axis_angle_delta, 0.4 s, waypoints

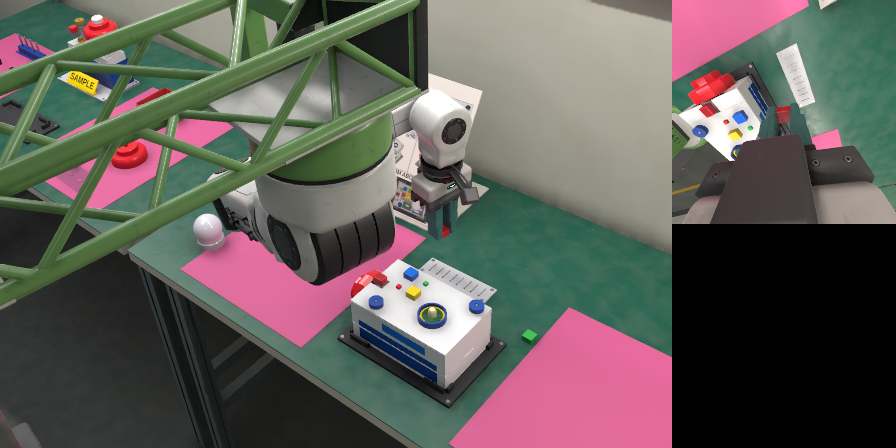R 717 233 153, 1 1 -100, 100 -5 1, 19. Base. Camera -32 -544 1068, 43 64 -64, 78 -61 -8

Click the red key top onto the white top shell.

position: -10.6 -1.6 -1.7; rotation: -0.06 0.05 1.00 11.2; gripper: 0.8
base: 0.0 0.0 0.0
